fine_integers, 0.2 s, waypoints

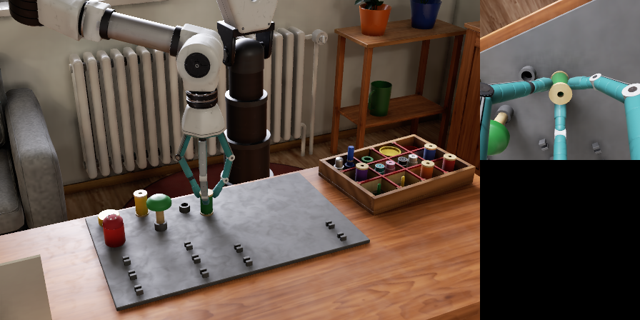R 438 -361 892, 0 0 -100, 87 50 0, 22, tips 0 -17 199, 15 9 199, -15 9 199. Base. Camera 1405 -830 1534, -77 44 -46, 50 87 -1
43845,-36111,89230,15674,27182,47,2197,0,-1675,19898,1519,896,19909,-1515,927,19934,0,0,0

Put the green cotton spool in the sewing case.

43855,-36092,90152,15672,27183,47,716,0,-651,19546,164,25,19419,-66,51,19356,17,31,-1
